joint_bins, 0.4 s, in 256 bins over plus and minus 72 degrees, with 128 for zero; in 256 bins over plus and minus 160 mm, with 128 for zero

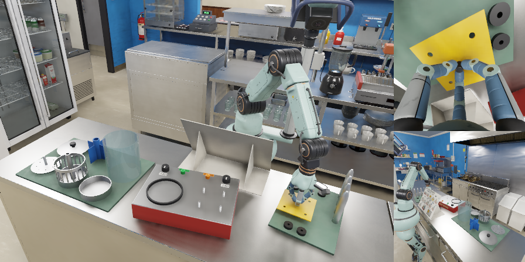R joints -39 32 103 -4 42 102, 388 317 70, 0 0 -100, 49 -87 0, 8, tips 0 -13 146, 11 6 146, -10 6 146. Torso joints 318. Base. Camera 1302 254 852, -80 -33 -50, -40 91 3

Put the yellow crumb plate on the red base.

146 120 129 131 135 102 0 128 130 126 126 127 126 130 126 126 128 128 128 128
